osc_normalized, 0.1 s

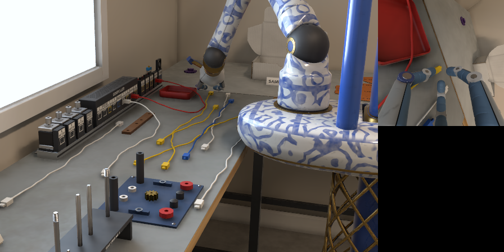R 429 -433 49, 24 -79 -56, -75 -52 41, 25, tips 0 -21 147, 18 10 147, -18 11 146. Base. Camera -40 1513 527, 26 -92 -31, -96 -28 2

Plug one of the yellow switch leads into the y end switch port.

[0.001, -0.007, -0.013, 0.002, 0.006, -0.019, 0.65, 0.000, 0.000, 0.000, 0.000, 0.000, 0.000, 0.000, 0.000, 0.000, 0.000, 0.000, 0.000]
